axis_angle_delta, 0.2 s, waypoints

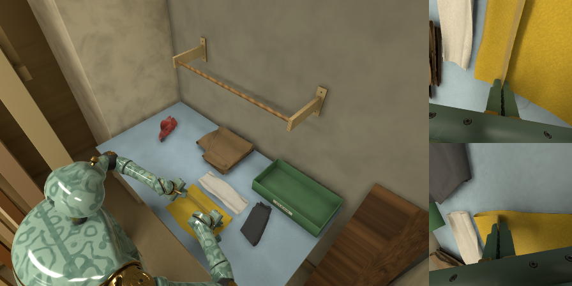R 508 -121 21, 57 -1 -82, -82 0 -57, 2. L 507 140 21, 57 1 -82, -82 1 -57, 2. Base. Camera 88 -549 1158, 49 52 -70, 71 -70 -2

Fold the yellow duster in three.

right position: -0.2 0.0 0.2; rotation: -0.88 0.06 -0.48 0.2; gripper: 0.3
left position: -0.2 0.0 0.2; rotation: 0.92 0.08 0.38 0.1; gripper: 0.0
base: 0.0 0.0 0.0
